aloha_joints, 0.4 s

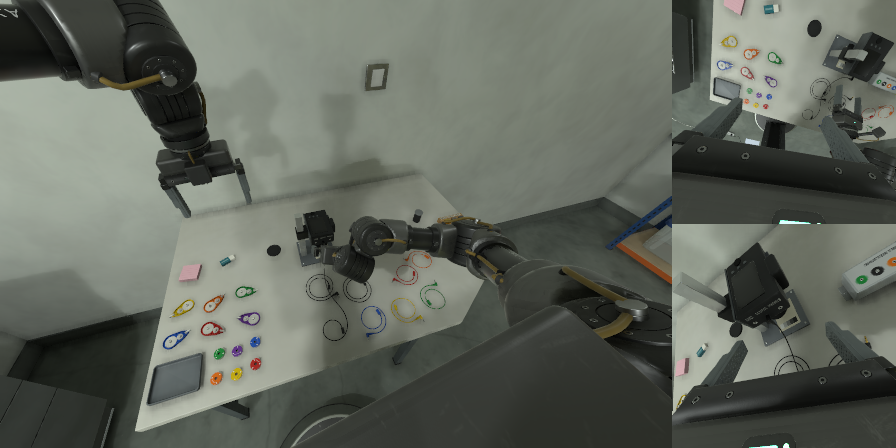R joints 49 35 -69 116 -66 -77 -20, 551 -199 135, 74 -4 -67, -28 -92 -26, 110. L joints 121 1 -112 76 -77 35 163, 562 52 409, 0 0 -100, 0 -100 0, 110. Torso joints 791. Camera 125 -31 729, 64 -27 -72, -39 -92 0
[2.118, 0.020, -1.955, 1.329, -1.352, 0.618, 2.841, 1.00, 0.849, 0.612, -1.208, 2.020, -1.148, -1.346, -0.347, 1.00, 0.791]

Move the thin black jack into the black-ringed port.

[2.119, 0.019, -1.955, 1.327, -1.353, 0.620, 2.840, 1.00, 0.919, 0.541, -1.338, 1.981, -1.179, -1.473, -0.530, 1.00, 0.791]
